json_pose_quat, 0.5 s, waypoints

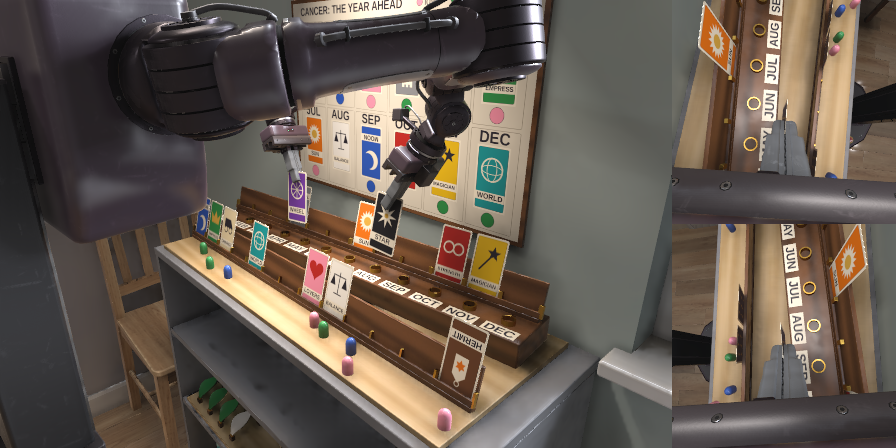R 523 -103 1124, -11 51 -85, 99 -2 -14, 0. L 526 173 1125, -13 -50 -86, -99 3 14, 0. Base. Camera -193 -675 1428, 66 66 -36, 70 -71 -2
{"right": {"position": [0.523, -0.103, 1.124], "rotation": [0.233, -0.700, -0.661, -0.138], "gripper": 0.000}, "left": {"position": [0.526, 0.173, 1.125], "rotation": [0.232, 0.683, -0.679, 0.132], "gripper": 0.000}, "base": [0.000, 0.000, 0.000]}

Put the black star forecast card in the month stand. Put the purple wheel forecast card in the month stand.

{"right": {"position": [0.548, -0.031, 1.117], "rotation": [0.224, -0.687, -0.671, -0.166]}, "left": {"position": [0.548, 0.303, 1.117], "rotation": [0.226, 0.688, -0.669, 0.164]}}
